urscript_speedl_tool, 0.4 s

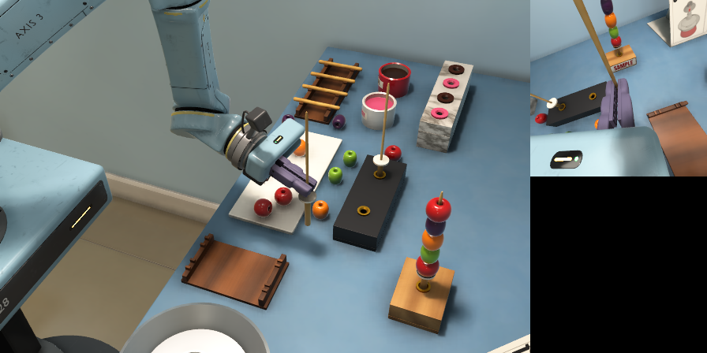R 25 603 630, 78 26 -56, -59 1 -81, 2. Camera 740, -4 68 73, 100 5 0

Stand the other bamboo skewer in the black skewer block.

speedl(in_tool([0.006, -0.055, 0.027, 0.00, 0.00, 0.00]), a=5)
rq_move(255)
